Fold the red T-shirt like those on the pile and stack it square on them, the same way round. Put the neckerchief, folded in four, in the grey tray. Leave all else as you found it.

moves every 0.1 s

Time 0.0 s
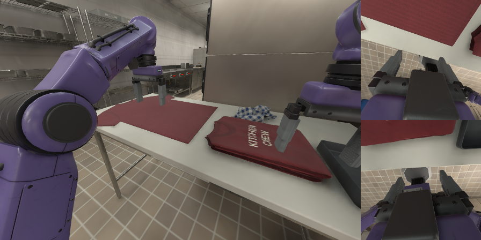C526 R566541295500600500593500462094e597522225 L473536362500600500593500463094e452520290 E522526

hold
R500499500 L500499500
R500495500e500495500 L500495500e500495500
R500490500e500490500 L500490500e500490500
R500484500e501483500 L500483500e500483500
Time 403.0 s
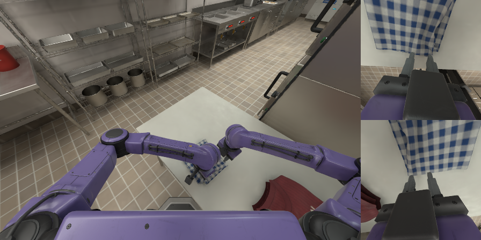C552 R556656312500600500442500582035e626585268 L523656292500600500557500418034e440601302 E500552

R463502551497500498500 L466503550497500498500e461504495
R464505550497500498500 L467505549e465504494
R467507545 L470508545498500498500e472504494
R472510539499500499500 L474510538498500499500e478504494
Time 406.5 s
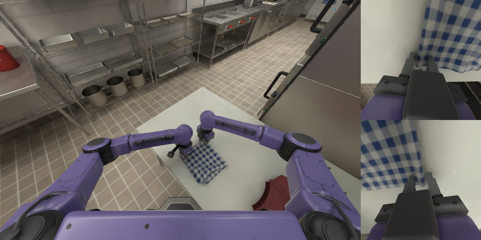C552 R538671339504600495443506582034e601595293 L507670318503600495557494418034e425609297 E500552

R500503500 L500503500
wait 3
R500503500499501500497 L500503500500499500497
hold
R500503500500500500497 L499503501500500500497
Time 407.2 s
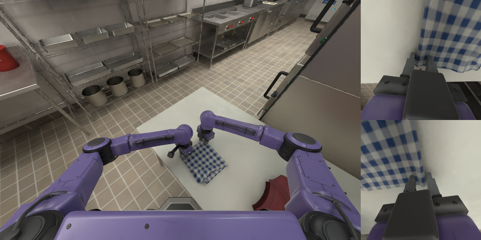C552 R538671339503600495443506582031e601595293 L507670317503600495557494418031e425609297 E500552

R501503500500500500500 L499503501
R501503500500500500497 L499503501500500500497
hold
R500503501500500500497 L499504501501500500497
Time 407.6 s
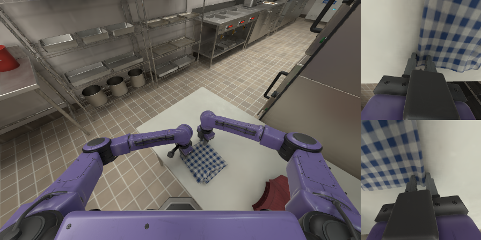C552 R538671339503600495443506582026e602595293 L507670317504600494557493418026e425609297 E500552

hold
R500503501500500500497 L500504501500500500497
hold
R500503500500500500497 L500503500
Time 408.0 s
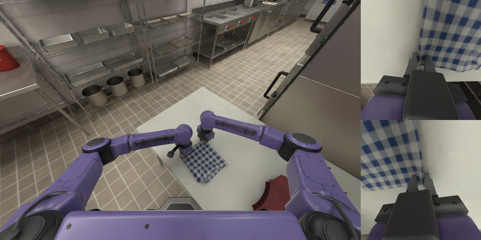C552 R538671339503600495443506582021e602595293 L507670318504600494557493418022e425609297 E500552

hold
R501504500500500500497 L500504500501500500497
L500504500501500500496
hold
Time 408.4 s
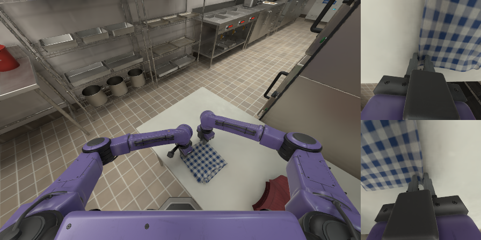C552 R538671339503600495443506582018e602595293 L507670317504600495557494418019e425608297 E500552

R501503500
hold
R502503499499500500500 L501503499499500500500
R502503498 L501503498
R503503497499500499500 L502503498
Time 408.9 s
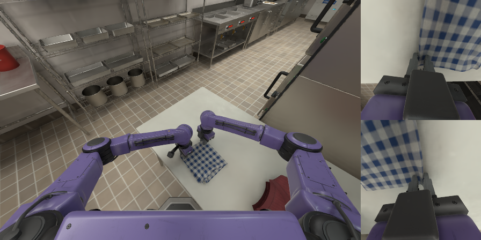C552 R539670339503600495443506582018e602594293 L507670317504600494557493418019e425608297 E500552

R503503497499500499500 L502504497499500499497
R503503497499500499500 L502503497499500499508
R502503498498500499500 L502503497499500499508
R502503498498500499497 L502503498499500499500
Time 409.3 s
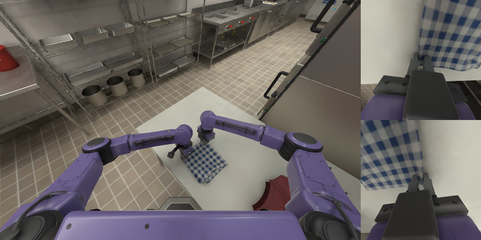C552 R539671338504600493443508582018e602594293 L508670316505600493557492418017e425609297 E500552

R502503498498500499496 L502504497498500499500
R503503497498500499500
R503503497498500498500 L502503497498500499500
R503503497498500498500 L502503497498500499500
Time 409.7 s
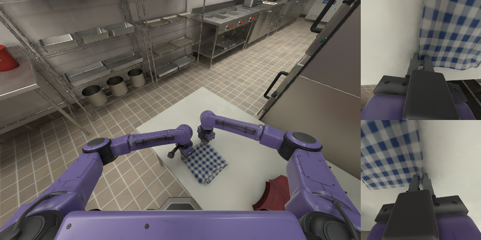C552 R539670337506599491443511582015e601594293 L508670316506599491557489418016e425609297 E500552

R503503498498500498497 L502503497498500499500
R503503497499500499496 L502503497
R503503497 L502503496499500499508
hold
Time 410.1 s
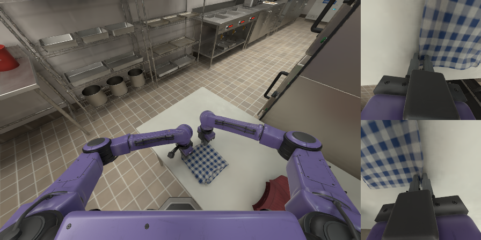C552 R540670336507599490443512582012e601593293 L508670315507599491556489418015e425609296 E500552

L502503497
hold
L501503498499499500508
hold
R502504500 L501503499499500500508
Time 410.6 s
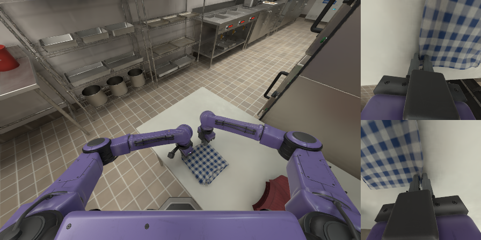C552 R540670336507599490443512582012e601593293 L509670315507599490557488419014e425609296 E500552

hold
L501503499
L501503499500500500508
hold
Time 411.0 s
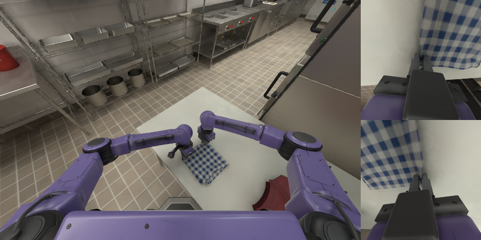C552 R540671336507599490443512582012e602594294 L509670315507599490557488419012e425609297 E500552

L501503499500500500508
hold
hold
hold
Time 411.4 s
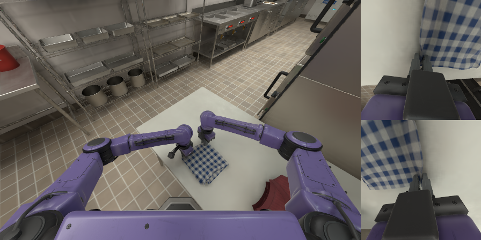C552 R540670336507599490443512582012e601594294 L509670315507599490557488419011e425609297 E500552

R502504499500500500497 L500503500500500500504
R502503500500500500497
R501503500499500500497 L500503500500500500504
R501503500
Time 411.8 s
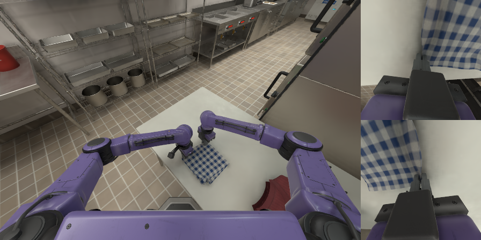C552 R540670336507599490443512581009e601593294 L509670315507599490557488418004e425609297 E500552

R501503500500500499497 L500502500500500500504
hold
L501502500500500500504
R501503499 L501503500
hold
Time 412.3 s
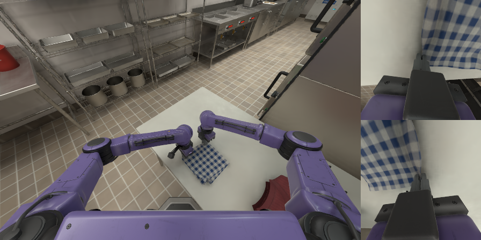C552 R540670336507599490443512581006e601593294 L509670315507599490557488418002e425609297 E500552

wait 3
R501500500 L500499499
R501496500 L500495499
R501490499500500501504 L501489499
R501486499 L501484499
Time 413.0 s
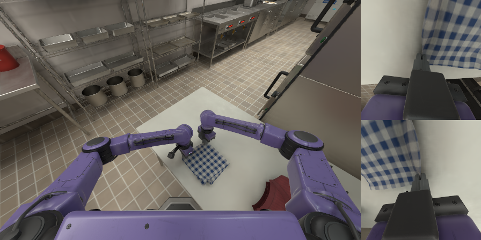C552 R540669336507599490443512582004e602592293 L509669314507599490557488418002e424608297 E500552

R501483499500500500504 L501482498499500500500
R501484498 L500483498e497494502
R501486499 L500486499
R501490499 L500490500
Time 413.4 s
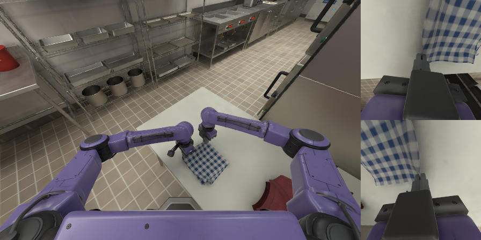C552 R540664336507599490443512581003e603589294 L509663314507599490557488419002e424605298 E500552

L500494500
hold
hold
hold
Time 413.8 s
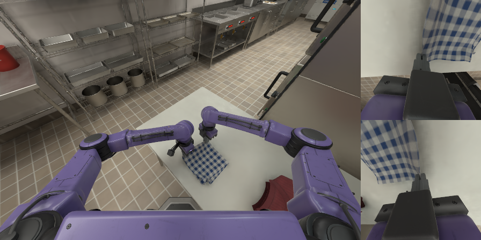C552 R541662335507599490443512582003e603588293 L509661314507599489557487419002e424604298 E500552

R499502501499500500500 L499503501501500500500
R498505502 L499505502
R497510503498500499500 L498509503503500501500
R496512504498500499500e490509504 L497511504503500502500
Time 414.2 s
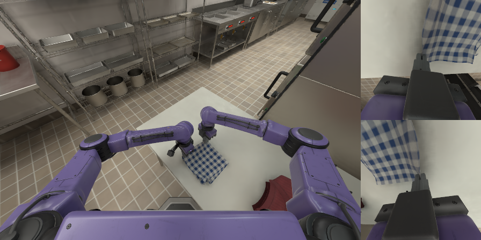C552 R540664336508599488443514581003e602589294 L508663315506599491557489418002e424605298 E500552

R496513504498500498500 L497512503504500502500
R496512503498500499500 L498511503503500502500
R498510502 L498509502503500502500
R498507502499500499500 L499506502
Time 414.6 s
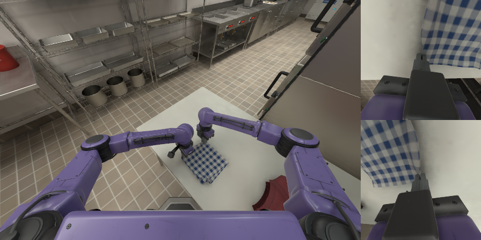C552 R539668337509599486444517581003e599592296 L508667315504600495557494418002e424606298 E500552

L499503501
R499502501
hold
hold
hold
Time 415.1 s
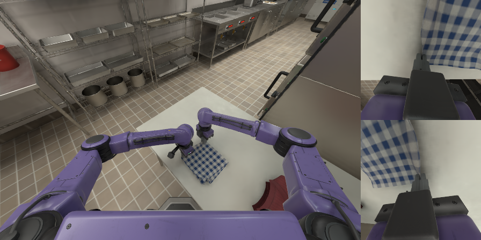C552 R539668338510598486444517581004e598592296 L507667316504600495557494418002e424606298 E500552

L500500500500500500538
hold
hold
hold
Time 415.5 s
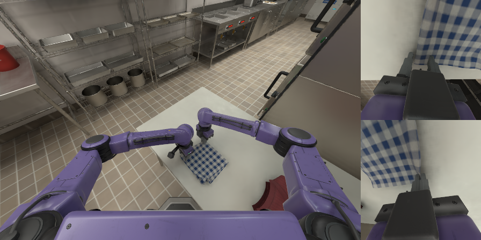C552 R539668338510598486444517581004e597592296 L507667316504600495557494418040e424606298 E500552

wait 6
L500502500501500500500
L500505500501500501500
L500506500e503505498
L500506500501500501500
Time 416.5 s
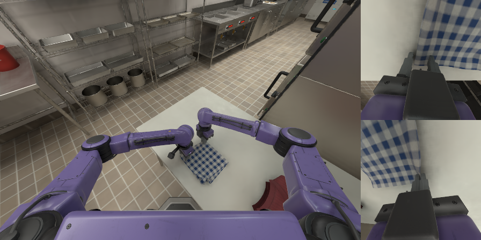C552 R539668338510598486444517581004e598592296 L507669316503600496557495418040e425606298 E500552

hold
L500502501
hold
hold
hold
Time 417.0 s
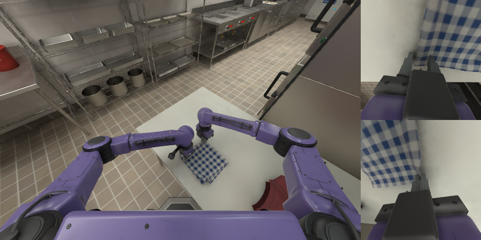C552 R539668338510598486444517581004e597592296 L507670316502600497557496418040e425607297 E500552

hold
L500501499
L500503499
L500505499
L500505500
L500506500
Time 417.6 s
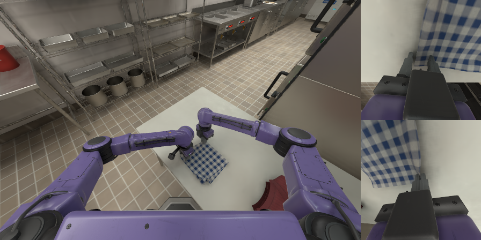C552 R539668338510598486444517581004e598592296 L508670316503600497557496418040e425607297 E500552

L500505500
hold
L500504500
hold
hold
L500503500
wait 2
L500503500501499500497
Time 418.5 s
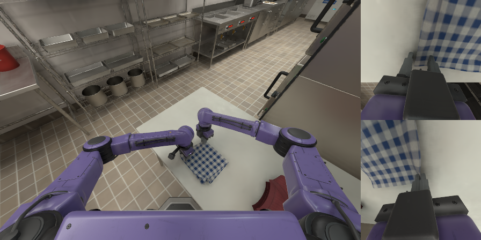C552 R539668338510598486444517581004e598592296 L508670316503600497557496418040e425607297 E500552

hold
L500504500500500501497
L500504500500500501500
L499503501500500501497
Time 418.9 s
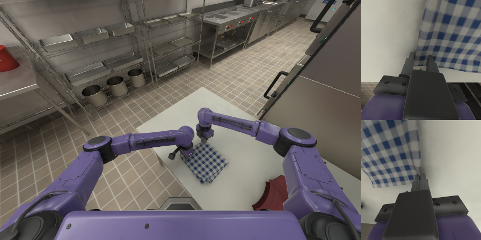C552 R539668338510599486444517581004e598592297 L508670316502600496557496418034e426607298 E500552

L499504501
L499504501501500500497
hold
L498504501501500500497
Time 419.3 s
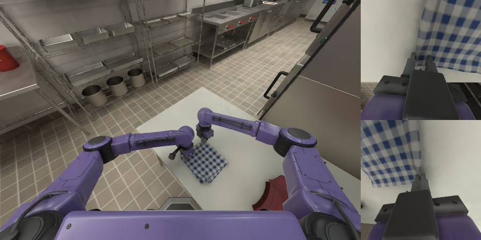C552 R539668338510599486444517581004e597592297 L508670316503600497557496418029e425607298 E500552

hold
L498504502500500501497
hold
L499504501501500501497
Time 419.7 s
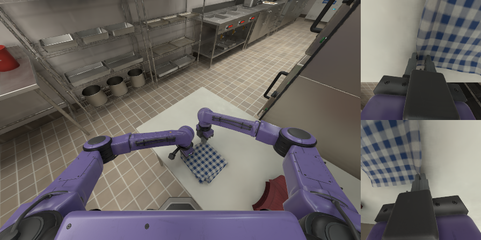C552 R539668338510599486444517581004e597592297 L508670316503600496557496418024e425607298 E500552

L499504501501500500500
L499504501501500500497
hold
L499504500500500500497
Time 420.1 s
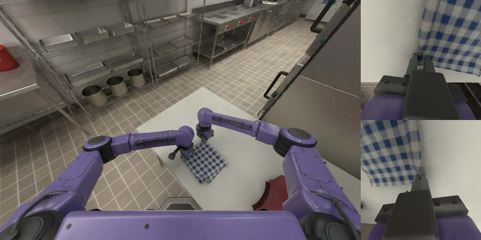C552 R539668338510599486444517581004e598592296 L508670316503600497557496418020e425607298 E500552

hold
L500504498
L501504498
L501504497
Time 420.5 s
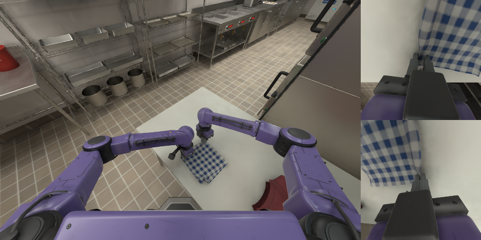C552 R539668338510598486444517581004e598592296 L508670316503600497557496418018e425607298 E500552

L501504497
L501503497499500500500
L502503497
L502504497
